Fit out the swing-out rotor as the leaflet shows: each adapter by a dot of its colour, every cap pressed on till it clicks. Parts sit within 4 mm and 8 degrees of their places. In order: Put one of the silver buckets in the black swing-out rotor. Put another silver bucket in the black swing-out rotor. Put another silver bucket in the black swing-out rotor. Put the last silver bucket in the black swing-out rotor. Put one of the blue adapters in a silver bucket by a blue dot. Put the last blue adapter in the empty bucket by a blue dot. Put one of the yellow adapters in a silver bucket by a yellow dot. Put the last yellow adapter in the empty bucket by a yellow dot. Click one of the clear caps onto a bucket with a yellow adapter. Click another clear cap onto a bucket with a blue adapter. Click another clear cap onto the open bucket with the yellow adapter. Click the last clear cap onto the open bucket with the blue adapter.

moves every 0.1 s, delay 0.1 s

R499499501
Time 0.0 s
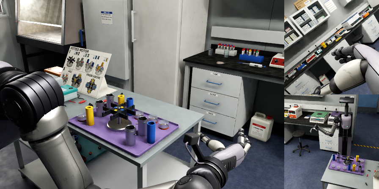C521 R545571377499500600600495501081t513490603i518589604m503589605r489590602e465612364

hold
Ri501500500r500491501
Rm501500500r500464495
Ri502500500m502500500r502447472
Rr502458456
Rr502482465
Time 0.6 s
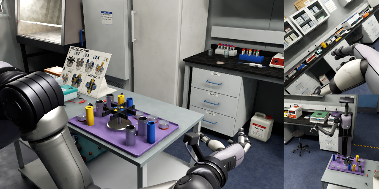C521 R545571377499500600600495501081t513490603i519589604m504589605r489552595e465612364

Rr501497483
Rr500499494
Rr500500495
R499501501
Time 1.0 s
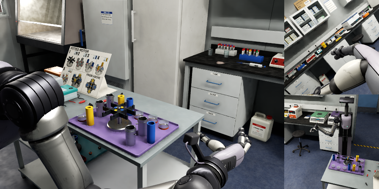C521 R545571377499500600600495501081t513489603i520589604m505589605r492533558e465612364

R499506501e500506500
R499514501e500514500
R499522501e500522500
R500529501e499527500
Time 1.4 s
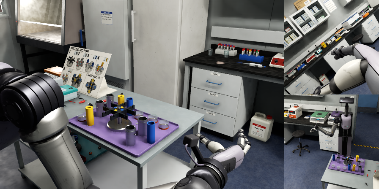C521 R545573377499500600600495501081t513489603i520589604m505589605r491534555e465613364

R500532501e499529500
R499533501e499529500
R499531500e499529500
R499529500e500528500
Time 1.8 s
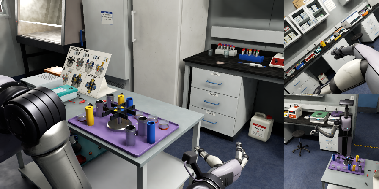C521 R545583377499500600600495501081t513489603i520589604m505589605r491534555e464622365

R499526500e501528500
R499526501e501528500
R499526501e501528500
R499527501e501528500
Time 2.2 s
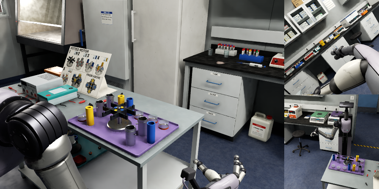C521 R545593377499500600600495501081t513489603i520589604m505589605r491534555e464633365

R500528501e500528500
R500527501e501528499
R500527501e501528499
R499525501e501528499
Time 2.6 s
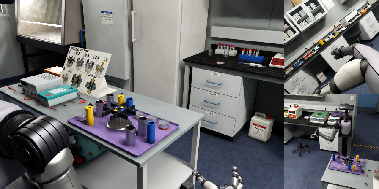C521 R545602377499500600600495501081t513489603i520589604m505589605r491534555e464642365

R499522501e503527499
R499515501e503521499
hold
hold
